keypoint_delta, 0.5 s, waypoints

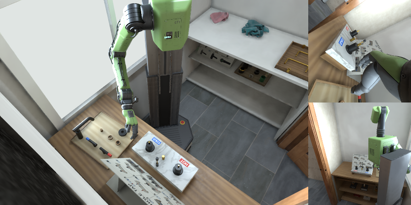R -177 1035 589, -28 85 -44, 55 -24 -80, 69, tips 15 5 124, 24 89 126, 6 89 125, -10 40 66. Camera 1160, -3 79 62, 100 3 0

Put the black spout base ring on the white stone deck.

R452557552464483536478524529t500500500i500500500m500500500r500500500
